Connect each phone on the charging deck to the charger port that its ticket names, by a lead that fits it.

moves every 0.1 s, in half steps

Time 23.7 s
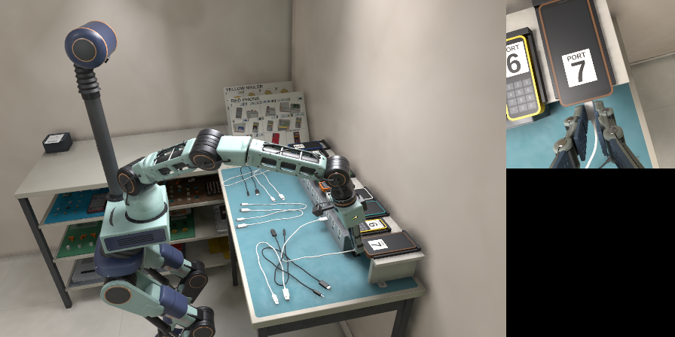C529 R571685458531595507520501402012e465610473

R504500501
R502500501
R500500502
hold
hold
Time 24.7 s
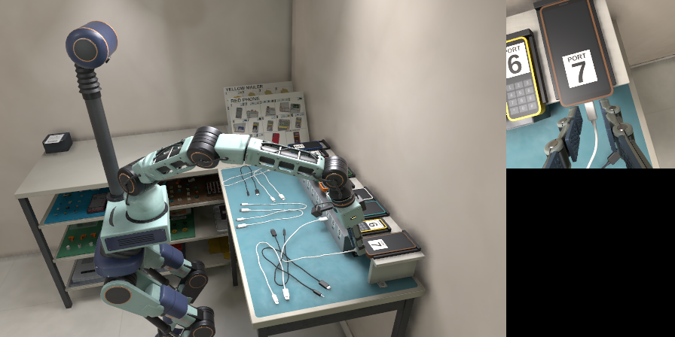C529 R571685458533594507520500402028e463608472

R494488500
R487476497
R469460493500504500500
R452454487499512502500
R438470484499530504500e452440506
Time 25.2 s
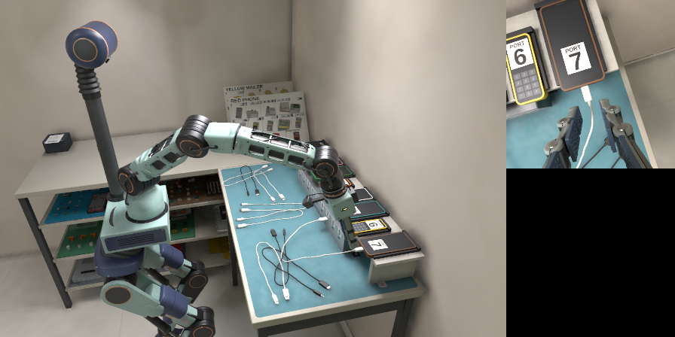C529 R563676456533594504513499401028e457599472

R434498481501546506500
R438518482502554508500
R444528483502558508500
R457540486502558508500
R468550487502558508500
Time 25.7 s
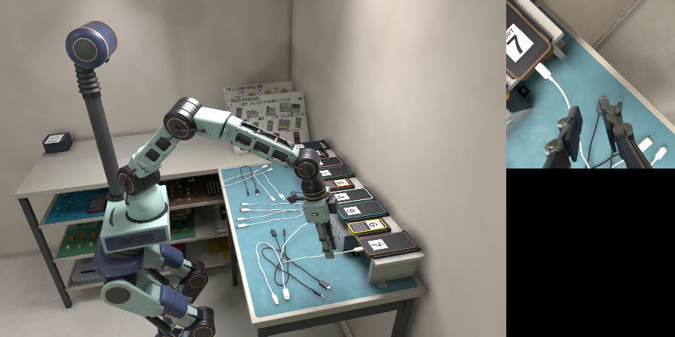C529 R548683451525596490461501408028e449588478

R479560491504558507500
R488564495504554507500
R495568495503548505500
R499566496503538503500
R498552499502522501500
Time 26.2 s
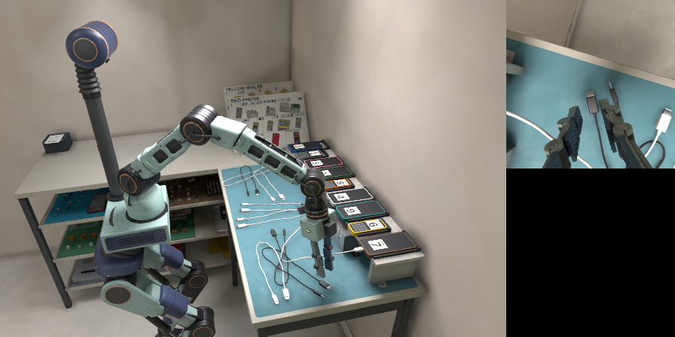C529 R546701450515598485426501433028e459595482

R500536500500508500500
R500516502
hold
hold
R500500498
hold
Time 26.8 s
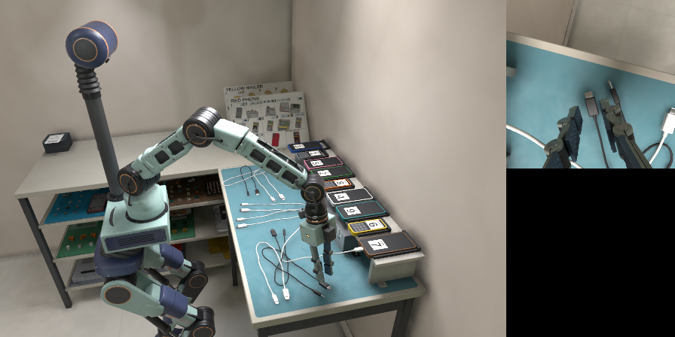C529 R546704450515598485425501434028e460597483

hold
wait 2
R500508500
R500516500
R500528500
R500534500
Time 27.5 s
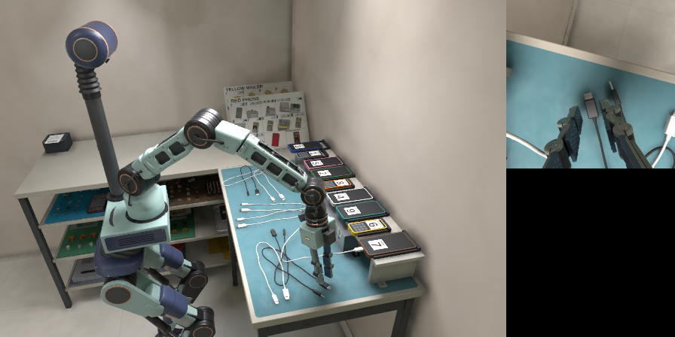C529 R546707450515598485425501434028e461598482

R500530500
R500520500
hold
R500502500
hold
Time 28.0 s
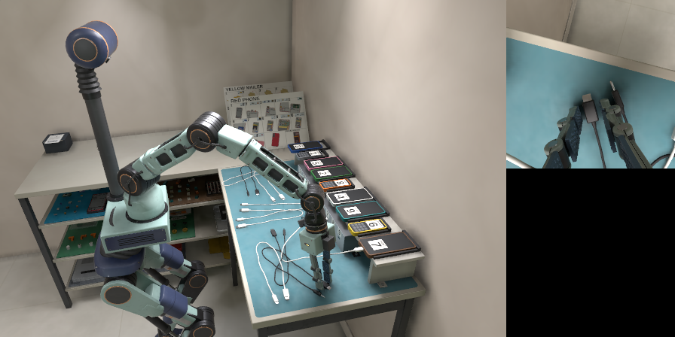C529 R546712450515598485425501434028e463600482

R500500500500500500472
hold
hold
hold
hold
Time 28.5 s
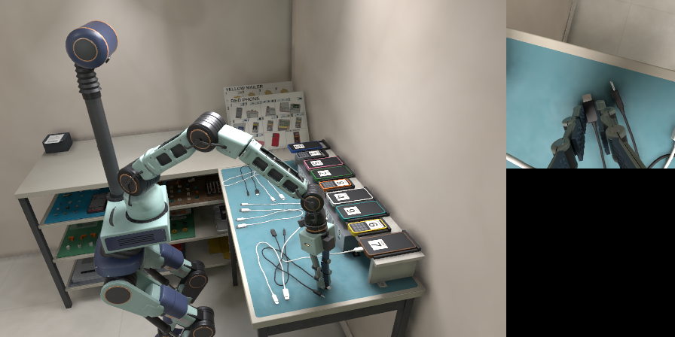C529 R546712450515598485425501434016e463600482

hold
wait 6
R500486500
R500468500
R500440502500496500500
R500416502500490500500e470468497
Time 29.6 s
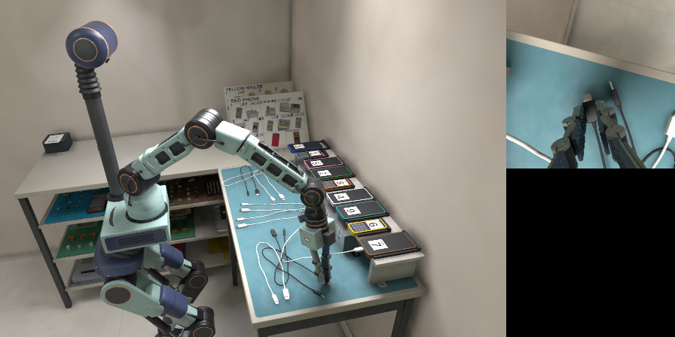C529 R546705450515598485426501433016e460597483

R500402506500482500500
R500400516500476500500
R497422546500474502500
R494448576500470502500
R493480595500468500500
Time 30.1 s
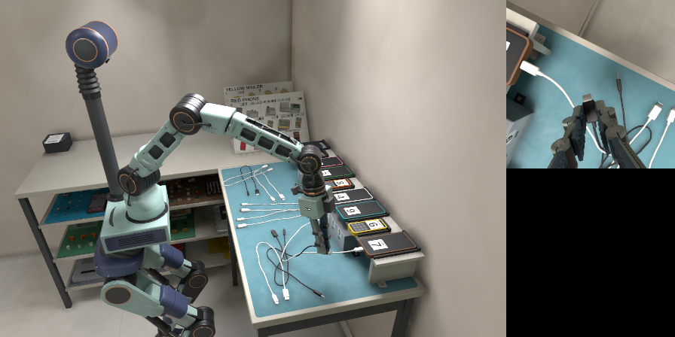C529 R545683460518598488443501418016e451586486

R492504599500468500500
R490516599500466502500
R490518601500466502500
R490518599500466500500
R492516599502466500500e495492512
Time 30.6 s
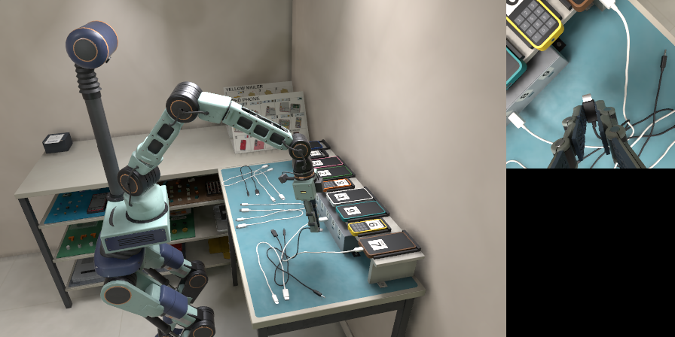C529 R542686487521598494471500404016e448581493

R490516601502464501500
R490518601500466502500
R491518603500468500500
R491518605502470500500
R494524602502472501500
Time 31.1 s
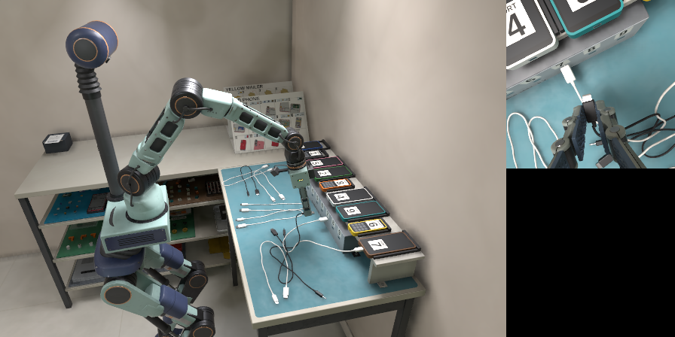C529 R539691515522598501503500400016e449580499

R503536594502474500500
R523550568502480500500
R540556537500486500500
R543540516500492500500
R533518508
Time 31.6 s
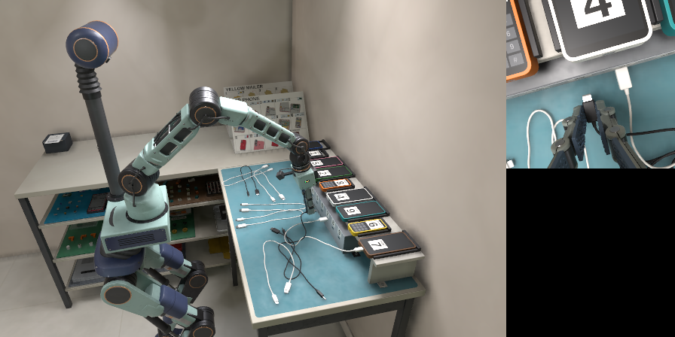C529 R546703531520598504520500402016e460590503

R517502502
hold
hold
hold
R506500500500500502500
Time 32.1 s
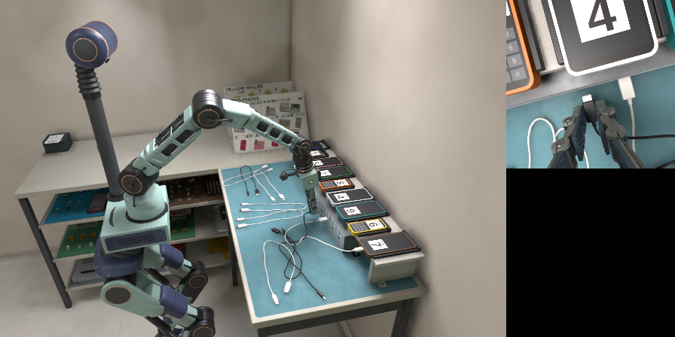C529 R548703532521598505520500402016e461591503

R511498503499500504500
R514500505499500504500
R513500503
R513500503e509512494
R513500503
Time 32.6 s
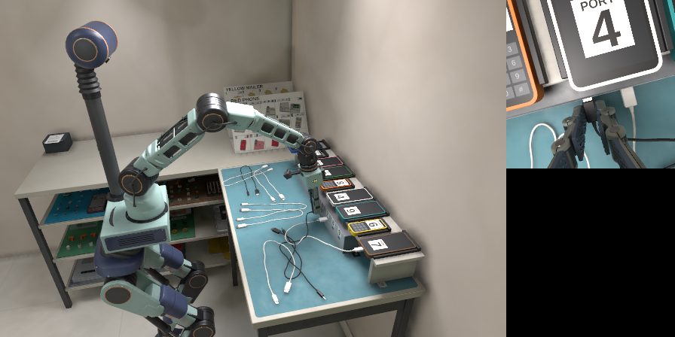C529 R551703532518598504520500402016e464595504

R517500504
R519500503
R522500505
R526500506
R524502504
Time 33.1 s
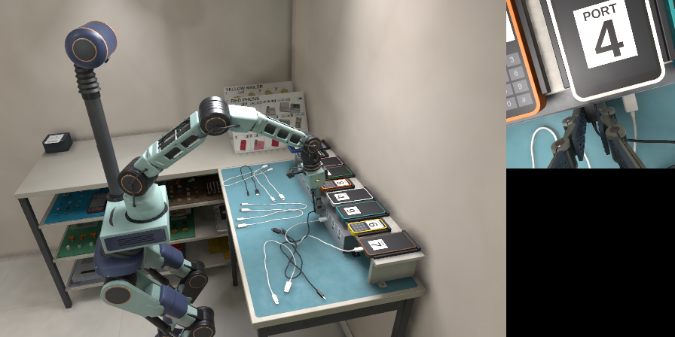C529 R553702532516599504520500402016e467597504

hold
R513502503
R506502500
R500502500
R498500500
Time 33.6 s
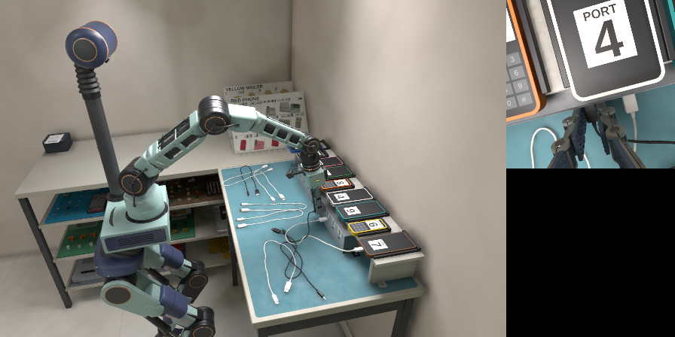C529 R553703532518598504520501402016e466596504

R498500500
hold
hold
R498500500500500500512
hold
hold
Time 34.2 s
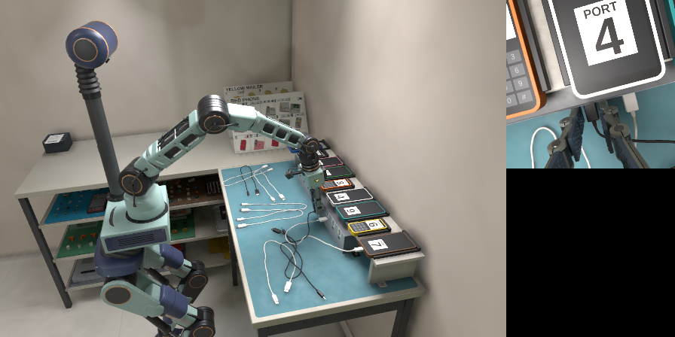C529 R553703533519598504520500402028e465595504

hold
R498494499
R496482499
R488460495500502500500
R478436487500504500500
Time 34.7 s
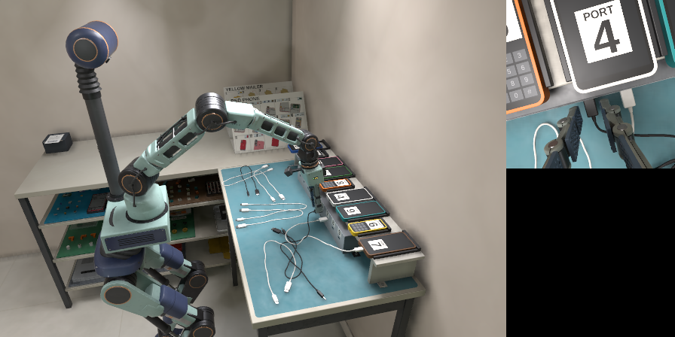C529 R551698532519598504519500402028e463593503

R475432465500510498500
R476446436501520498500
R480472412501528498500
R488492402500534498500
R493506405500536498500
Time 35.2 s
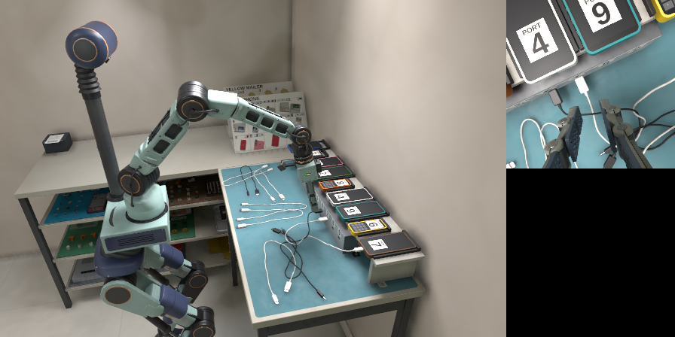C529 R546687514522598500499500400028e452583499

R495510406499538496500
R493510407499540496500
R493508407499542494500
R493508407497542495500e494500485
R492508409497542497500e499502486
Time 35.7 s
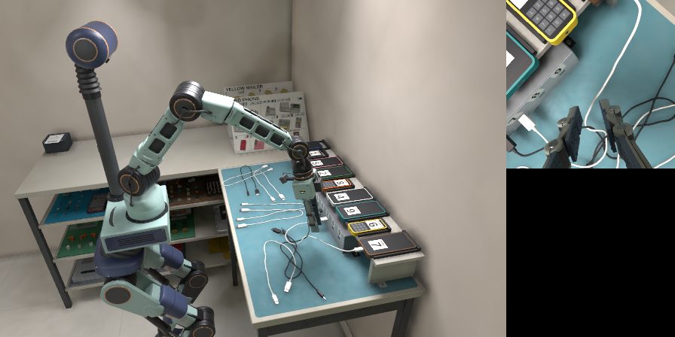C529 R544689488524597491461501408028e449582495

R494510409497542497500
R494508411497540495500
R494508409497540495500
R492510409495538497500
R494512409496536499500
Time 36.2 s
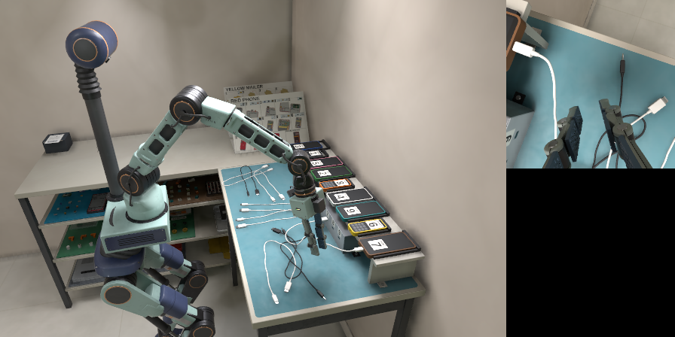C529 R543692463522595480429501429028e451584492

R493514407495534497500
R492526411497532497500
R495544429497524497500
R497550453498516499500
R500540482
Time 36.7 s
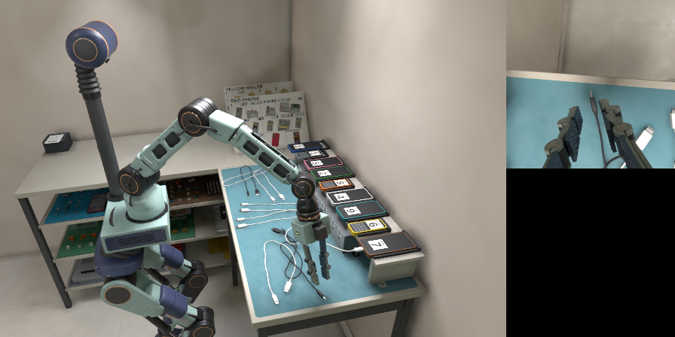C529 R541701442517595473414501449028e457591487

R500524498
hold
R500502500
R500500500
hold
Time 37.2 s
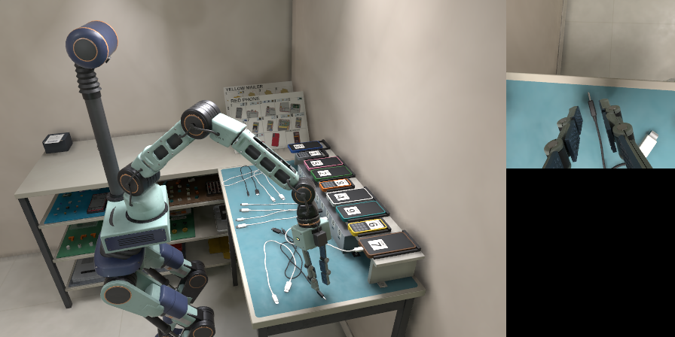C529 R541704442517595472413501450028e459593487

R500504500500500500492
R500510500
R500520500
R498532500498502500500
R500534500
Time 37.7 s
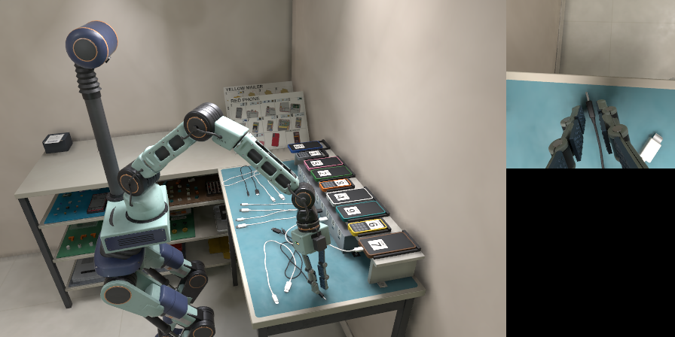C529 R541710442517594472413501451020e461595487

R500526502e506512492
R500514500e502506491
Re501502496
hold
R500500500
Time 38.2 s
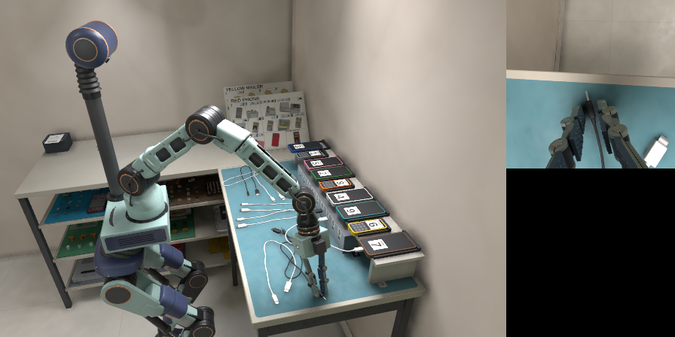C529 R541712442517594471413501451020e462596486

R500500500500500500480
hold
hold
hold
hold
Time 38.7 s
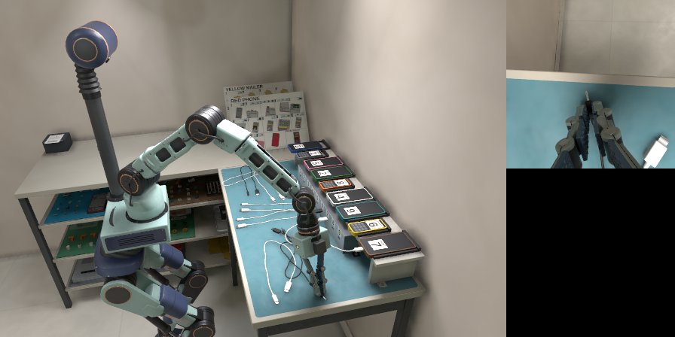C529 R541712442517594471413501451008e462596486

hold
R500486500
R500470500500498500500
R500448502500490500500
R500432502500478500500
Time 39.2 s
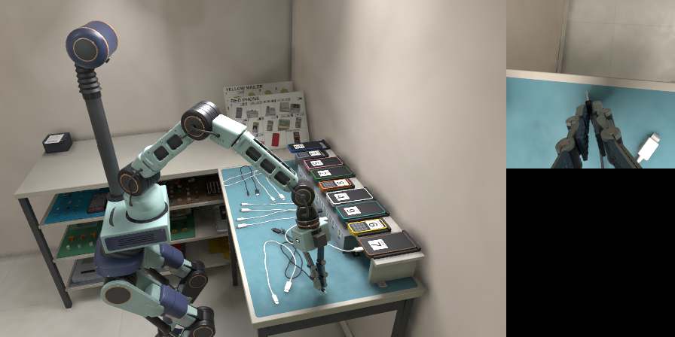C529 R542704442519594472416501446008e459593487

R502424510500464500500
R507430519500454500500
R513442534500448500500
R517456545500446500500
R521470552500444500500
